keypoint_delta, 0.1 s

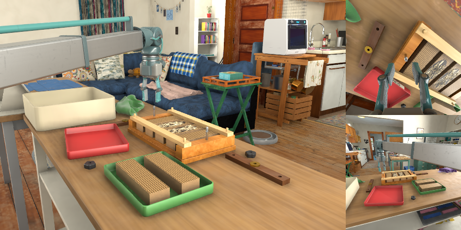R -82 252 1141, 0 100 0, 93 0 -37, 42. Camera 1179, 0 27 96, 100 0 0

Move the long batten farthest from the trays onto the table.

R552496471496500482504500516
